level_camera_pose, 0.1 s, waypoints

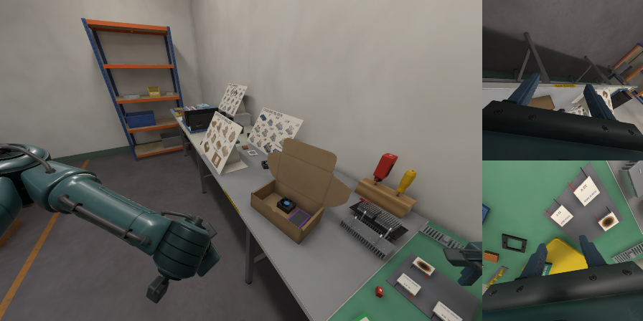R 516 426 145, 21 98 -2, 7 1 100, 58. L -105 391 257, -11 81 58, -65 -50 57, 80. Base. Camera 544, 0 50 86, 100 0 0
R629607286521598498507501600058 L474598314489581558435450557080 B500500500

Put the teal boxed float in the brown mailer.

R646607275521598497513501599058 L474598314489581558434450557079
